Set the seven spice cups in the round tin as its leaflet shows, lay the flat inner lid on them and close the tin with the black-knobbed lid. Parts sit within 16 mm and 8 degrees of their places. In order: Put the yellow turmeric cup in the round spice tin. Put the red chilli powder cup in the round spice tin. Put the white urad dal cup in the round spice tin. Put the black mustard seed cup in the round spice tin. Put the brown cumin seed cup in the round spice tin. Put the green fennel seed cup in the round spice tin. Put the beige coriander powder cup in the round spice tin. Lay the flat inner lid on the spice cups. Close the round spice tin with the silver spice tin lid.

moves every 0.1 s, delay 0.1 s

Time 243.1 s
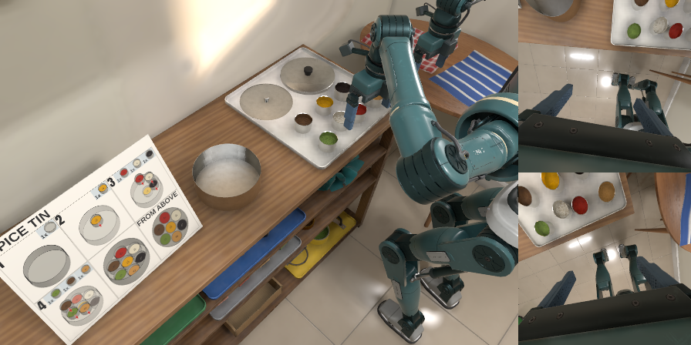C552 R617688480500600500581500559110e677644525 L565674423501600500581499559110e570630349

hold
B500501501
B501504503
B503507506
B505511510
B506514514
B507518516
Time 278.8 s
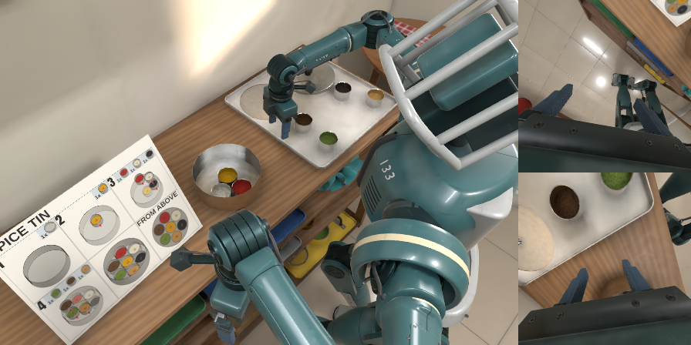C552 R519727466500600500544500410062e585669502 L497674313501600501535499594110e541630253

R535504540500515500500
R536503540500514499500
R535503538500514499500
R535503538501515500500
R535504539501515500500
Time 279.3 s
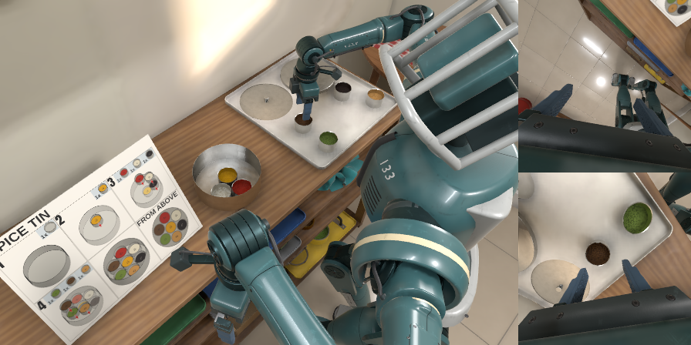C552 R538729488500600500518500402062e611666504 L497674313501600500535499594110e541630253

R535504540500515500500
R535503539500515500500
R536504539500515499500
R535505539500515499500e525495491
R535507538501514500500e521497492
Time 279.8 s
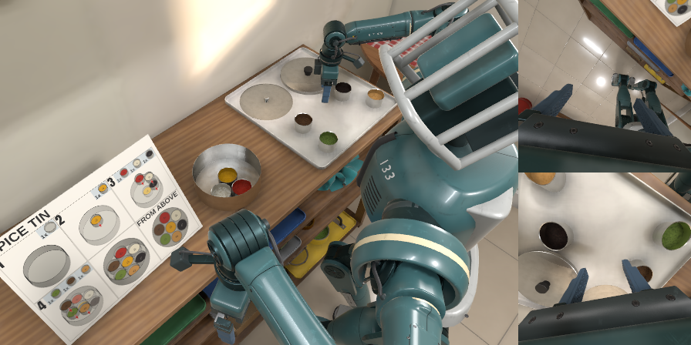C552 R557731509500600500489500401062e631662500 L497674313501600500535499594110e541630253

R532508536501513500500e518499493
R527510530500511500500
R519512521500507500500
R512511513501504499500
R505507506
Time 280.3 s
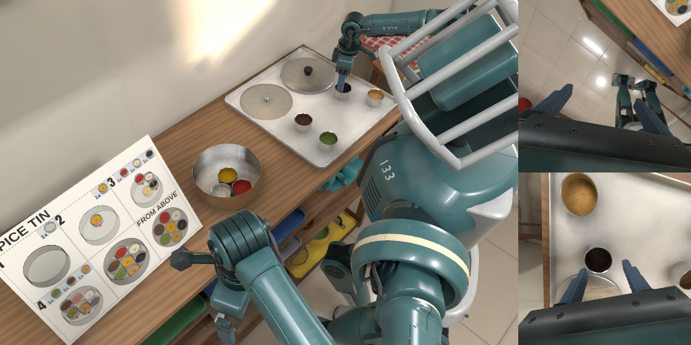C552 R573736527500600499468499405062e639661496 L497674313501600500535499594110e541630253

R501503501
hold
hold
hold
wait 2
R501505500500500500514
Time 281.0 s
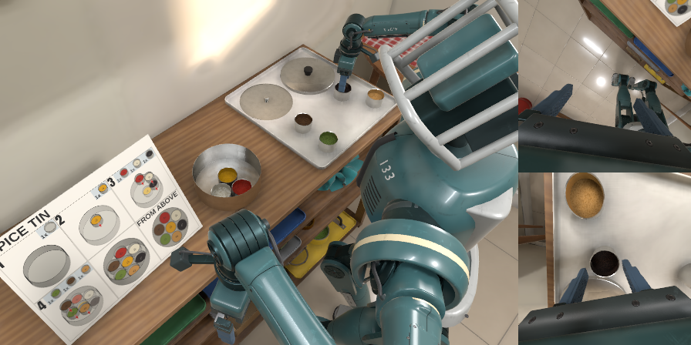C552 R574738528500600500466500406062e638661496 L497674313501600500535499594110e541630253

R502509499
R502514499
R501516499
R500513500
R499508500
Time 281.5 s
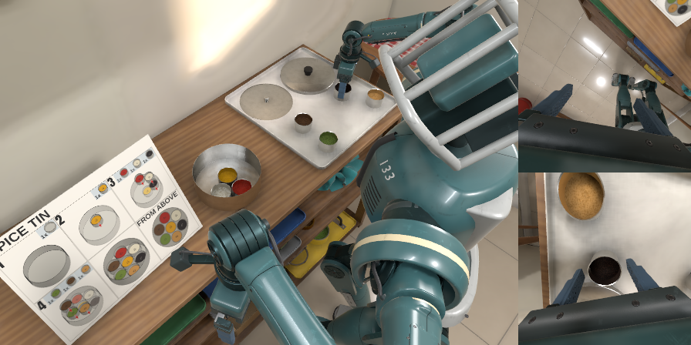C552 R575744528500600500466500406076e637661497 L497674313501600500535499594110e541630253

R500504500
hold
hold
hold
R500500500500500500474
hold
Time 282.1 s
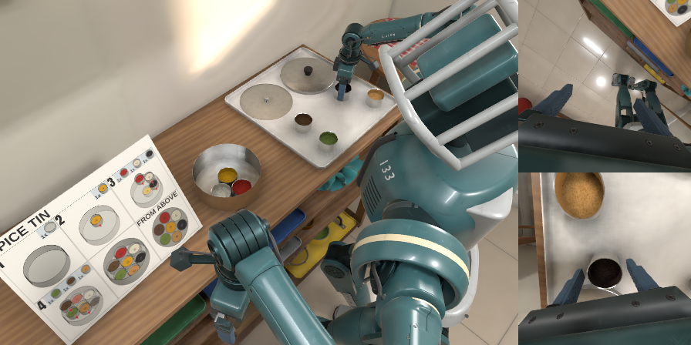C552 R574746528500600500466500406076e637661497 L497674313501600500535499594110e541630253

hold
hold
hold
hold
R500497500
R500492500500500500490
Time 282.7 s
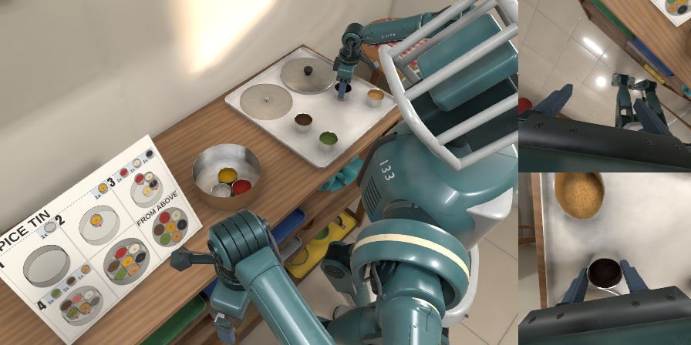C552 R575746528500600500466500406057e637661497 L497674313501600500535499594110e541630253

R499481500500499500500
R499469499500498500500
R493462494500497500500
R482460485499496500500
R471466476499496500500
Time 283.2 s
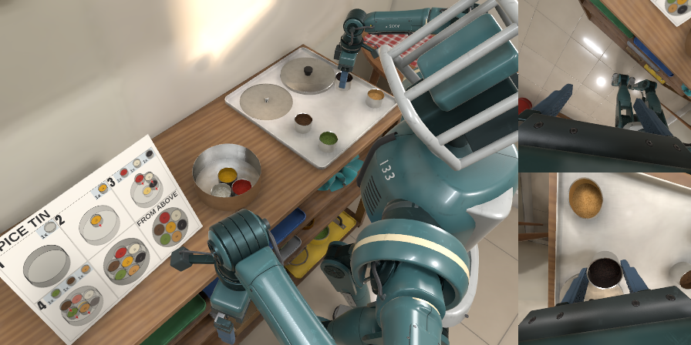C552 R572731526500600500470500405057e640660496 L497674313501600500535499594110e541630253

R464478469500496500500
R459488464500496500500
R458495463500495500500
R458498463500495500500
R458499463499495501500
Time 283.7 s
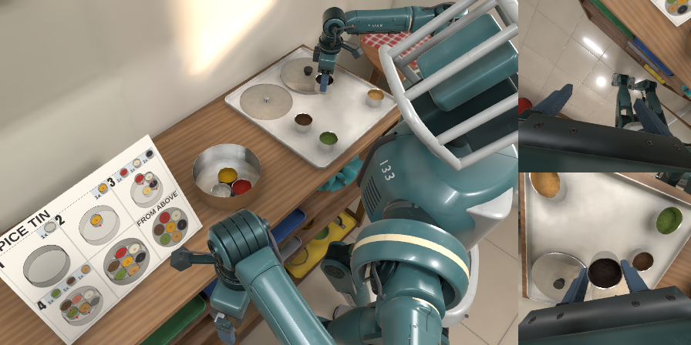C552 R552722508500600501478501402057e629662500 L497674313501600500535499594110e541630253

R458500462499496501500e459506510
R459500463500496500500e456503508
R458500463500495500500
R459500464500495500500
R458500463500495501500
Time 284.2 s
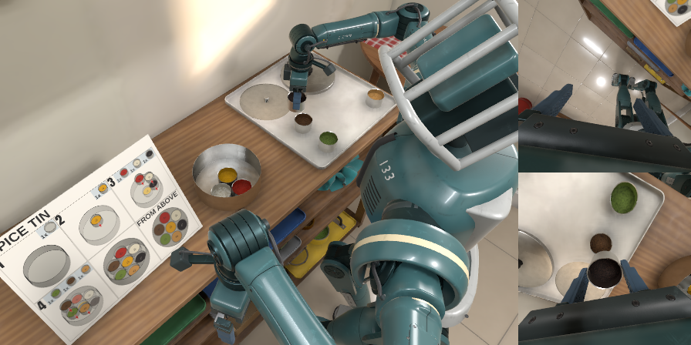C552 R530722487501600500487500401057e605665505 L497674313501600500535499594110e541630253

R458500463500496501500
R458500463500496500500
R459500463500495500500
R459500463500495501500
R459500463500495501500
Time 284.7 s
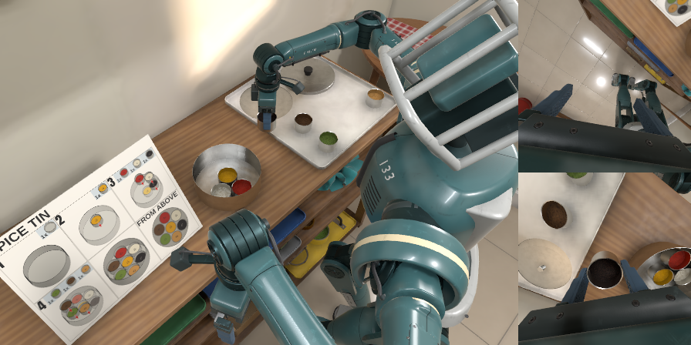C552 R507722467501600500495500400057e577668500 L497674313501600500535499594110e541630253

R458500464500496501500
R458500464500496501500
R458500463500495501500e457496468
R459500463500495500500e459495464
R459501464500495501500e462499461
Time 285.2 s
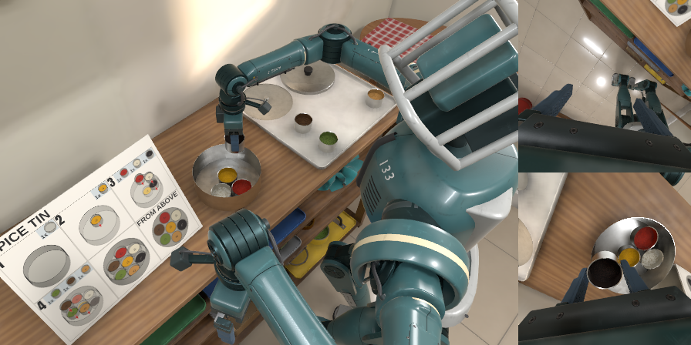C552 R484722446500600500504500400057e552669485 L497674313501600500535500594110e541630253

R460504465500496501500
R466506470500497501500
R475509478500498501500
R484509487
R493506495500499500500
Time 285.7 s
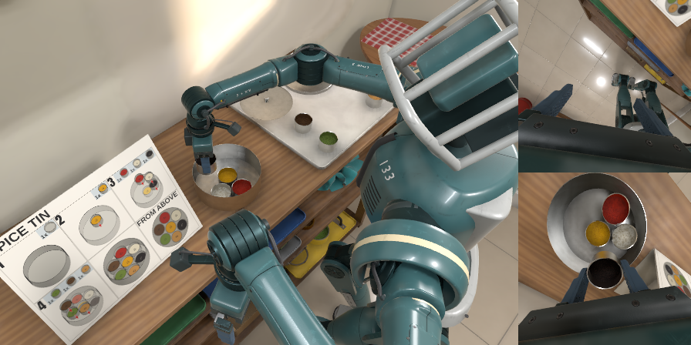C552 R467725430500600500510500400057e535669464 L497674313501600500535499594110e541630253

hold
R500501501
hold
hold
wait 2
R500504499
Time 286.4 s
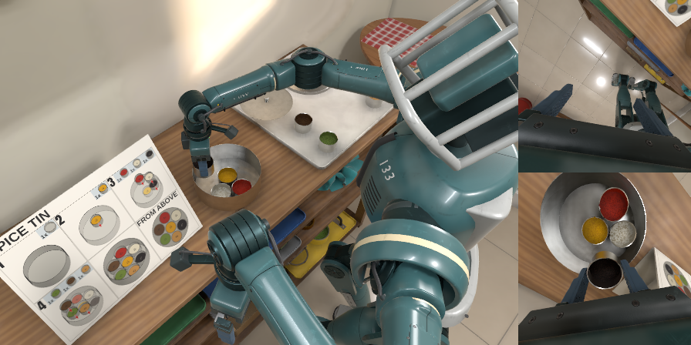C552 R466727429500600500510500401057e534670462 L497674313501600500535499594110e541630253

R501510498
R501520498
R501528499
R501532500
R500528500500500501500
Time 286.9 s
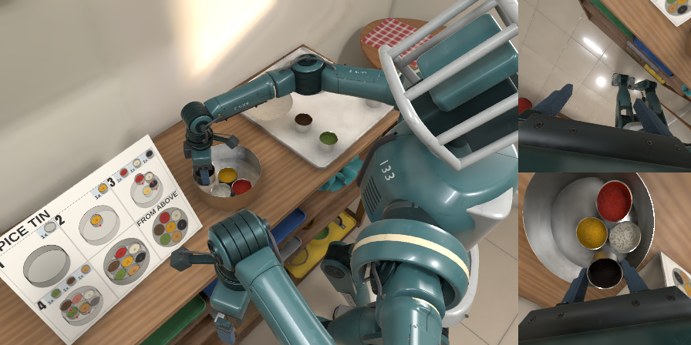C552 R466737429501600500510500401057e534674461 L497674313501600500535499594110e541630253

R500521499
R501513498
R501507498
R500504499
R500502500
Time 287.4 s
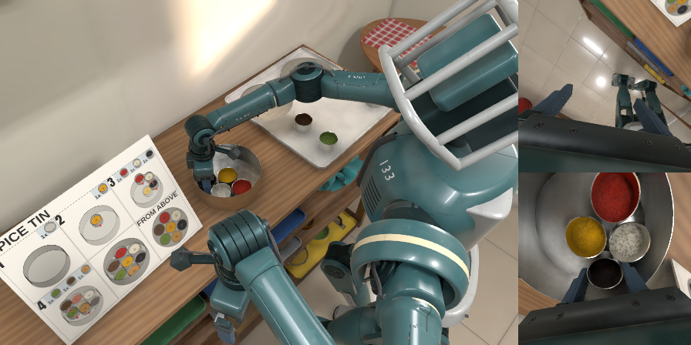C552 R466745428500600500510500401057e534679459 L497674313501600500535499594110e541630253

hold
hold
R500500500500500500510
R500500500500500500505
hold
hold
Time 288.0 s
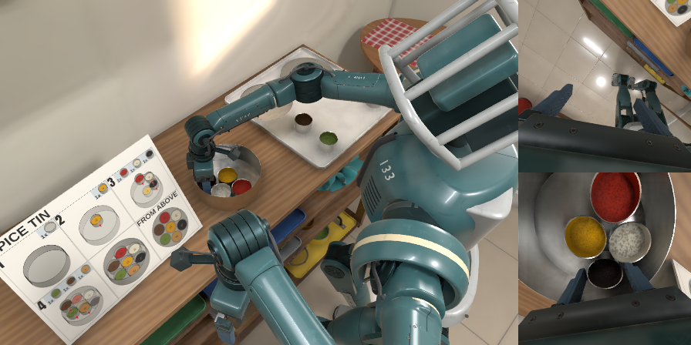C552 R466746428500600500510500401062e534679459 L497674313501600500535499594110e541630253

R500499500
R500494500
R500487500
R500476500
R501465502
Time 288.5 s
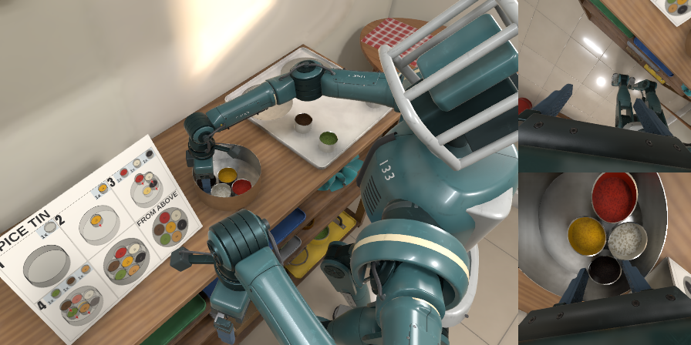C552 R466742428500600500510500401062e534678460 L497674313501600500535499594110e541630253

R509462508500501500500
R520465517500502499500
R531478526500503499500
R539491533499504500500
R542500536499504500500
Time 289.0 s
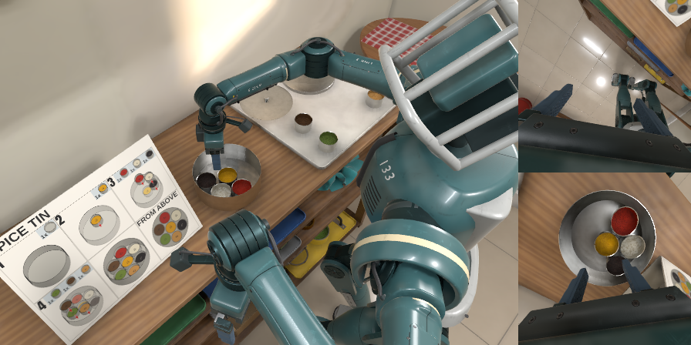C552 R477725437500600501507501400062e540670472 L497674313501600501535499594110e541630253

R542504536500503499500
R542505535500503499500
R543506535500503499500
R543507535500503499500
R542507536500504499500
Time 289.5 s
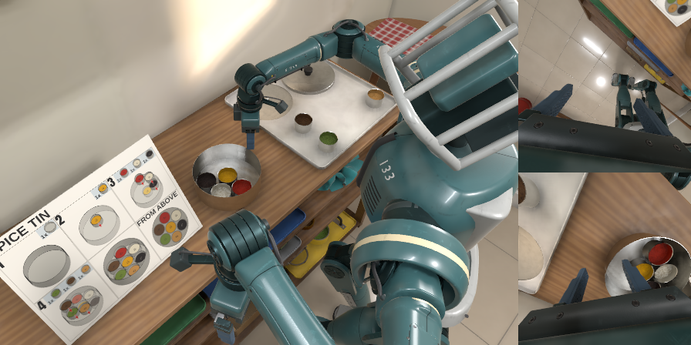C552 R499727457499600500501500400062e562670493 L497674313501600501535499594110e541630253

R542506536499504499500
R542506536499503499500
R542507535500503499500
R542508535500503499500
R540509533500503500500
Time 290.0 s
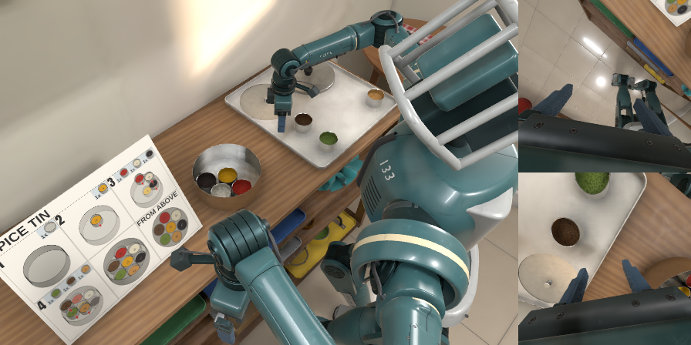C552 R522731476500600500494500400062e589670503 L497674313501600501535499594110e541630253

R537511531500503500500
R528513523
R519514516500501499500
R510510509
R503505503
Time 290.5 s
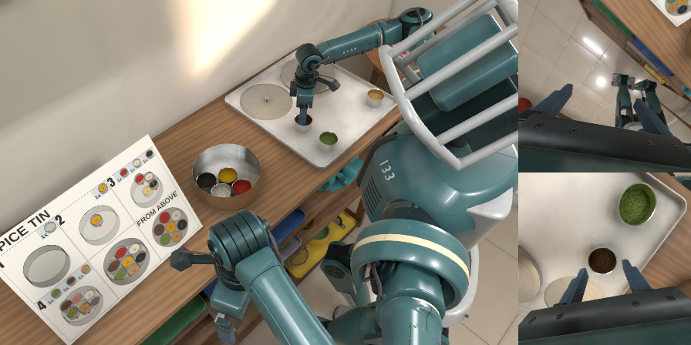C552 R537737490500600500490500400062e609668504 L497674313501600500535499594110e541630253

hold
hold
hold
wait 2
R502505500500500500514
R504509499
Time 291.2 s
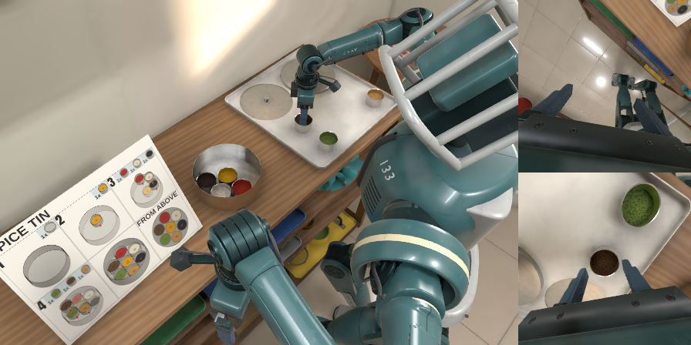C552 R538738490500600500490500400062e610668504 L497674313501600500535499594110e541630253

R503514499
R501516500
R500514500
R500508499
hold
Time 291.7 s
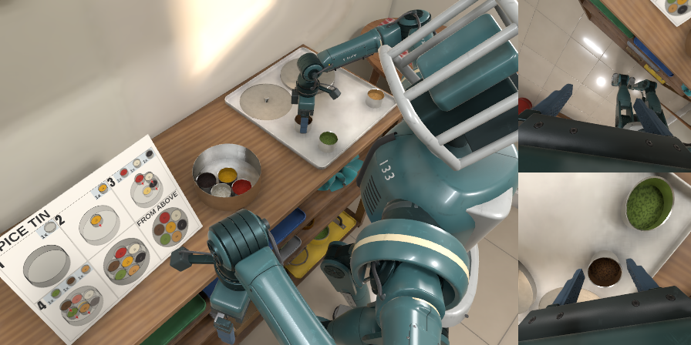C552 R539745489500600500490500400076e610670504 L497674313501600500535499594110e541630253

R500501500
hold
hold
R500500500500500500474
hold
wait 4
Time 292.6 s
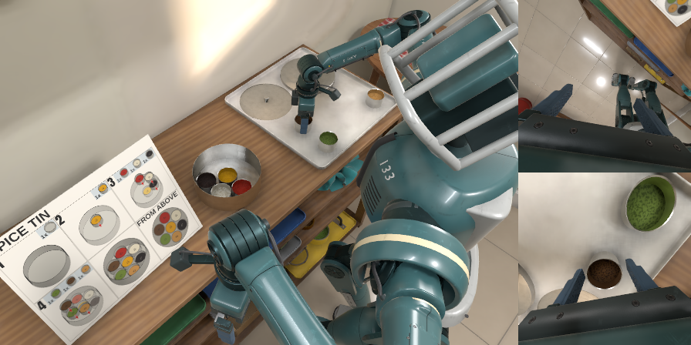C552 R539746489500600500490500400070e609670504 L497674313501600500535499594110e541630253

hold
hold
R500499500
R500495500500500500492
R500488500
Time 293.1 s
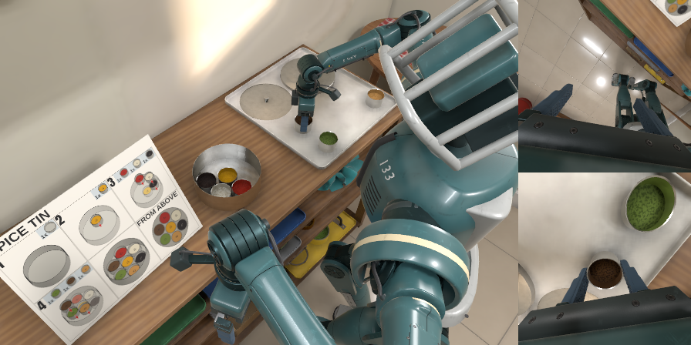C552 R539746489500600500490500400056e609670504 L497674313501600500535499594110e541630253

R499476500500498500500
R498467498500495500500
R491461491500492500500
R484462481500490500500e483492502
R475471471500490500500
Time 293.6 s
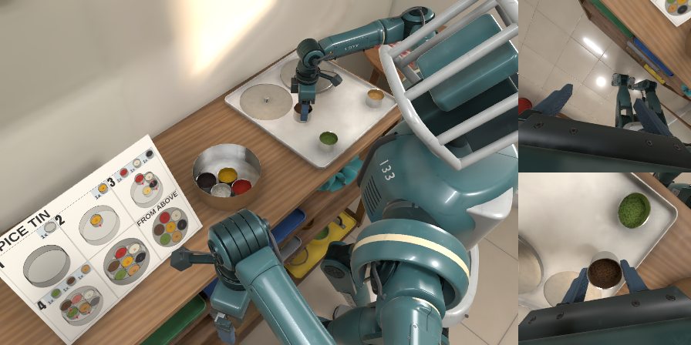C552 R536730487500600500499500400056e610668504 L497674313501600500535499594110e541630253

R469481463500490500500
R467490460500489500500
R466495459500489500500
R465498459500489500500
R465500459500489500500
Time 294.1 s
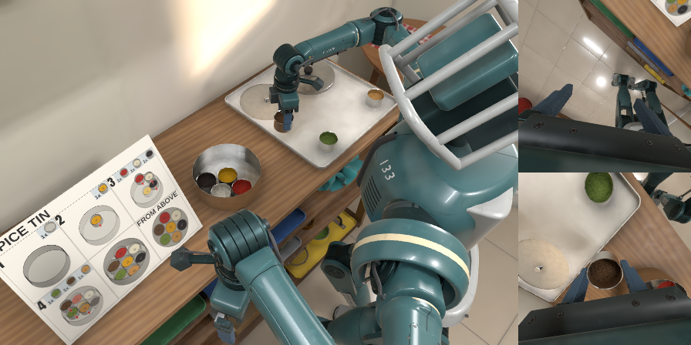C552 R520722466500600500520500402056e588668503 L497674313501600500535499594110e541630253

R466501459500489500500e452500483
R467502460500490501500
R467503461500490501500
R470505464500491500500
R477507472499493500500
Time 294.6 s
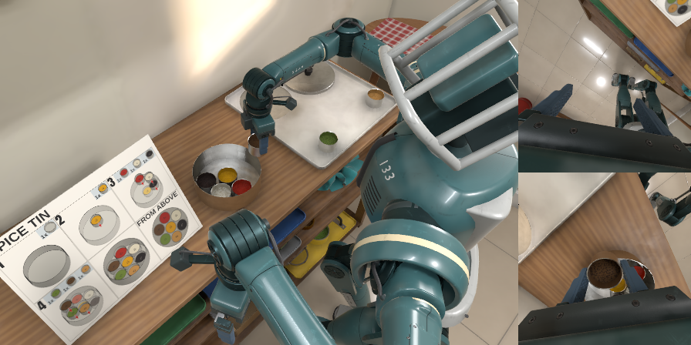C552 R501723444501600501539500408056e562669493 L497674313501600500535499594110e541630253

R484509481
R492507490500499501500
R497504497
hold
hold
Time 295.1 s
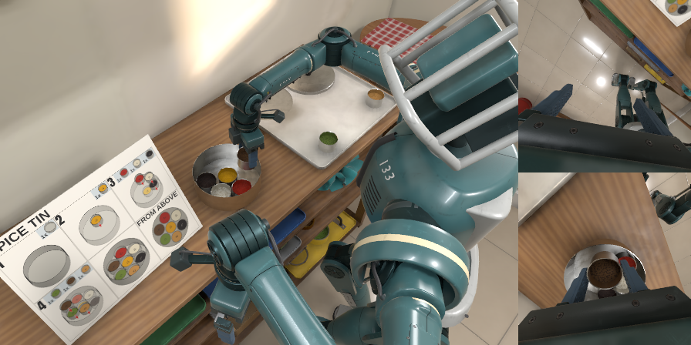C552 R495727437500600500543500410056e553671486 L497674313501600500535499594110e541630253

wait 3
R501504502
R501510503
R501521502
R500530501
R500533500
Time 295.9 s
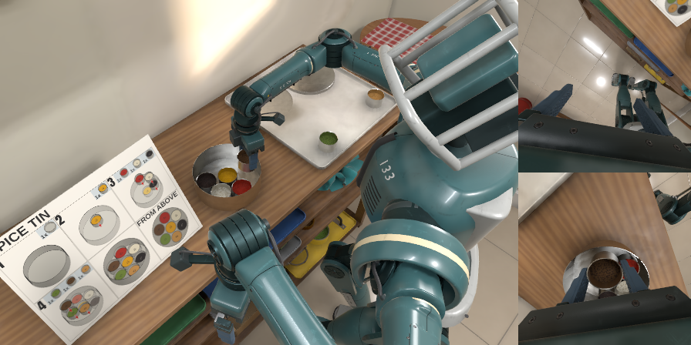C552 R496731438500600500543500410056e553673486 L497674313501600500535499594110e541630253

R500529500
R501521499
R501513498
R500507498
R500504499
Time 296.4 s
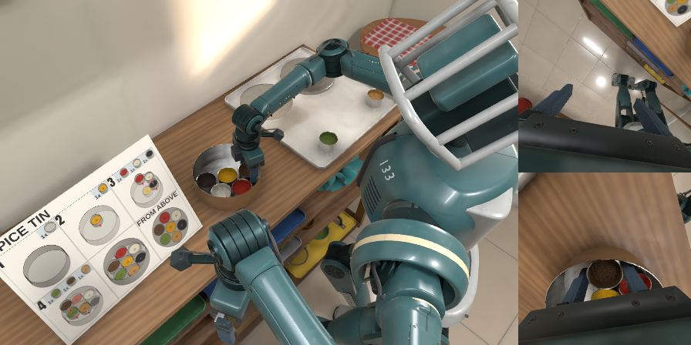C552 R496745437500600500543500410056e553680484 L497674313501600500535499594110e541630253

hold
hold
R500500500500500500510
R500500500500500500506
hold
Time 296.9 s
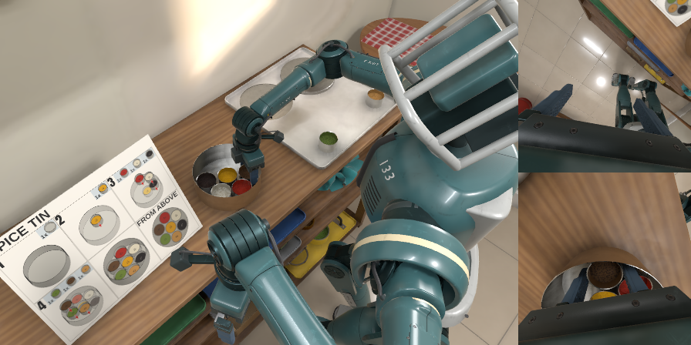C552 R496746437500600500543500410060e553680484 L497674313501600500535499594110e541630253

hold
R500499500
R500494500
R500487500
R500476501
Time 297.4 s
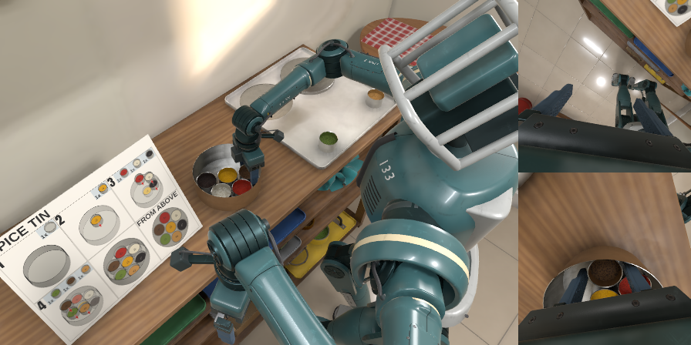C552 R496744437500600500543500410062e553680484 L497674313501600500535499594110e541630253

R501467501
R510462506500497500500
R521464511500493500500
R534477518500492500500
R543492522499491499500
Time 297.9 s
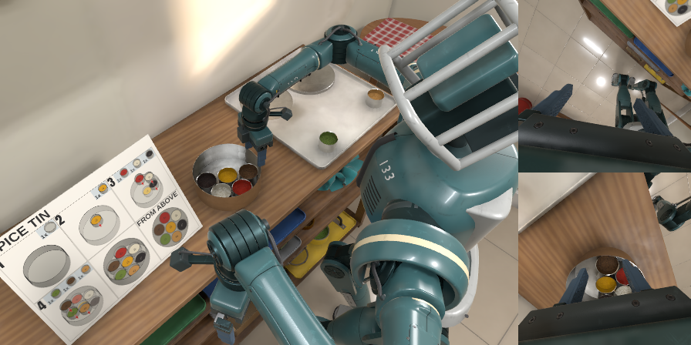C552 R502727440499600500549501413062e557672489 L497674313501600500535499594110e541630253

R548501525499490499500
R549505525500490499500e550496522
R549507525500491499500e552495518
R548508525500491499500e554495514
R547510525500490499500
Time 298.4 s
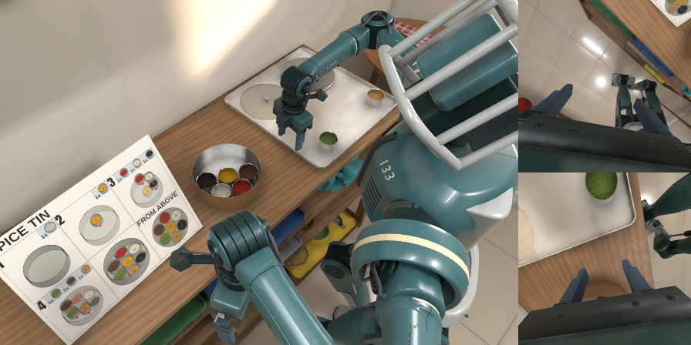C552 R528728454500600500563500422062e583669502 L497674313501600501535499594110e541630253

R547510524500490500500
R546511523500491500500
R543513522500492499500
R532514517500494499500
R521514511500496500500
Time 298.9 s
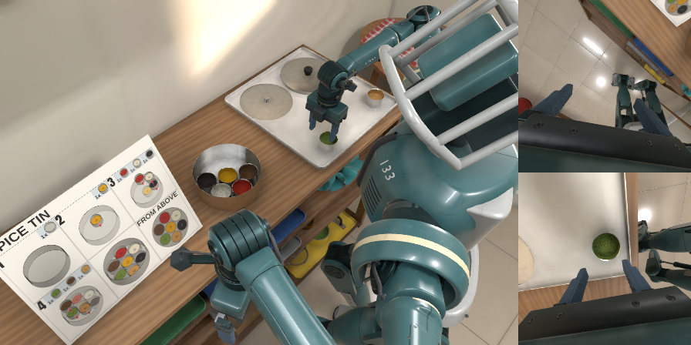C552 R552734467500600500575500434062e614667504 L497674313501600500535499594110e541630253

R511511506
R503505502
R500502501
hold
hold
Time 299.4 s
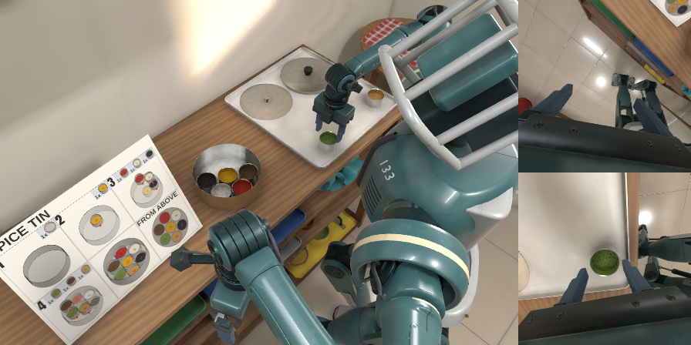C552 R556738469500600500577500436062e621666503 L497674313501600500535499594110e541630253

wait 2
R502504501500500500514
R503509501
R503514501
R501516500
R500513500
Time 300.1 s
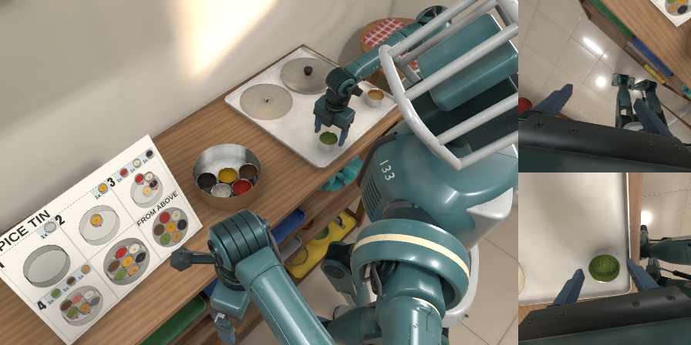C552 R557743470500600500577500436076e621666503 L497674313501600500535499594110e541630253

R500509500
R500504500
hold
hold
R500500500500500500474
hold
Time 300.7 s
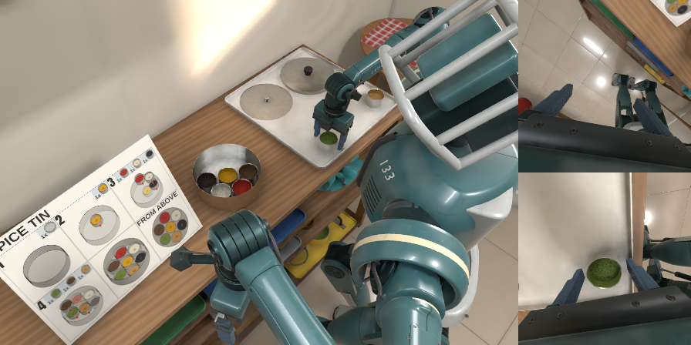C552 R557746470500600500577500436076e620667503 L497674313501600500535499594110e541630253

hold
hold
hold
hold
R500497500500500500492
R500493500
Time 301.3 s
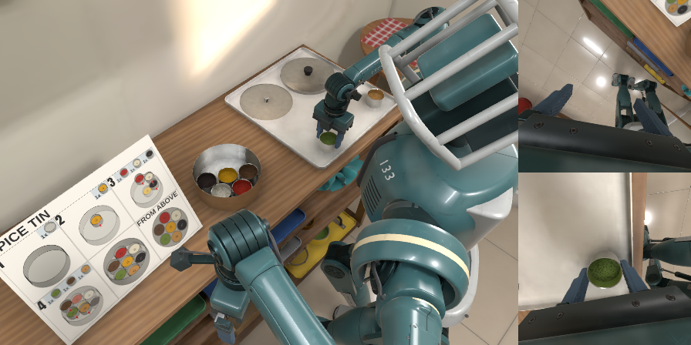C552 R557746470500600500577500436056e620667503 L497674313501600500535499594110e541630253

R500484500500499500500
R500474500500497500500
R494465499500494500500
R484461496500492499500
R472465492500490499500
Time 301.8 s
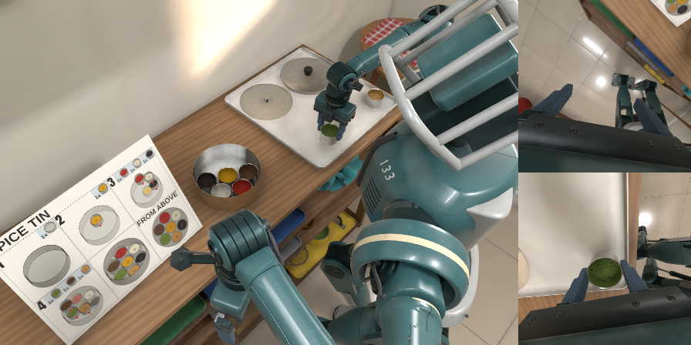C552 R556735470499600500580501440056e622665502 L497674313501600500535499594110e541630253

R462476489500490500500
R455486487500490500500e446501505
R451492486500490500500
R450495486500490500500
R451499486500489501500
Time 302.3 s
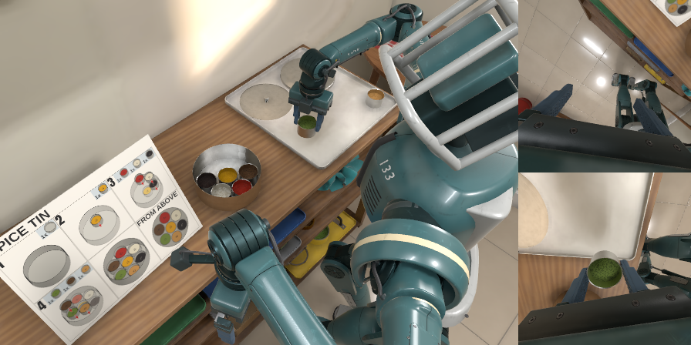C552 R535723464501600500590499456056e598666505 L497674313501600500535499594110e541630253

R452500486500489501500
R451500486500490501500
R451501486501490501500
R450502486501490501500
R452503487500490501500
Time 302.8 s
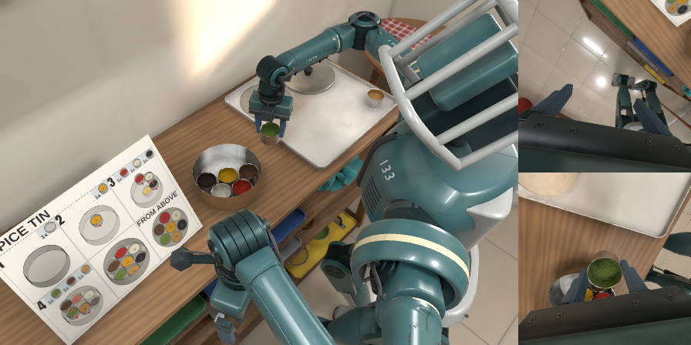C552 R509722455501600500597499475056e571668498 L497674313501600500535499594110e541630253

R454504488500490501500
R462507490500493501500
R472509493500496501500
R483509496
R493506499
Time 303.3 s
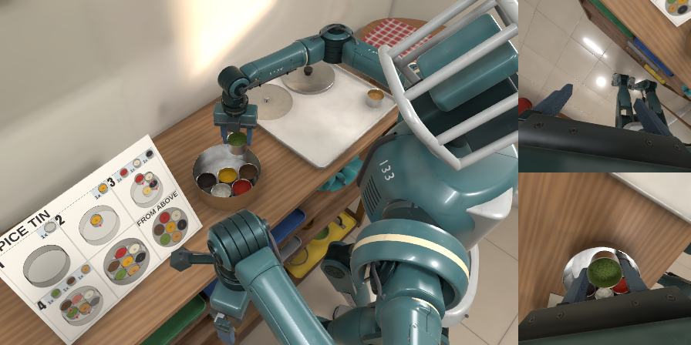C552 R487725449501600500599499489056e552670486 L497674313501600500535499594110e541630253

hold
R500501500
hold
hold
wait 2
R500504500
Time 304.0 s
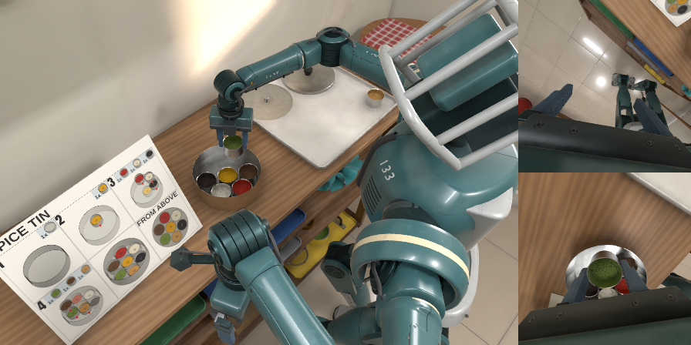C552 R485727448500600500599500489056e551670484 L497674313501600500535499594110e541630253

R501510499
R501521499
R500530499
R500533500
R501529500
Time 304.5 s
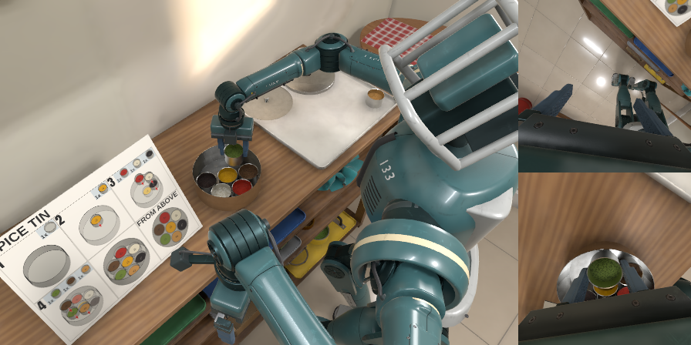C552 R485737448500600500599500489056e551674484 L497674313501600500535499594110e541630253

R502521500
R502513500
R501507500
R501504500
hold
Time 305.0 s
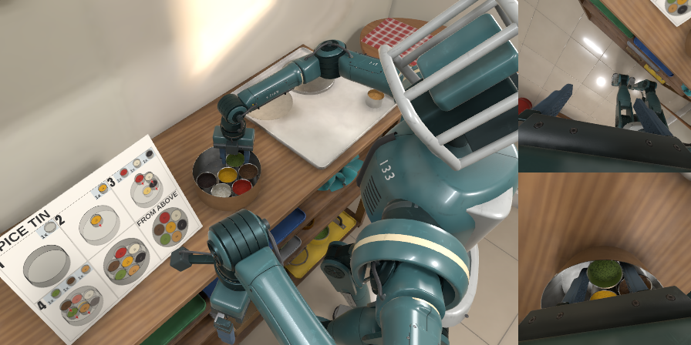C552 R486746448500600500599500489056e551679483 L497674313501600500535499594110e541630253

hold
R500502500501500500510
R500502500501500500506
hold
hold
R500497500
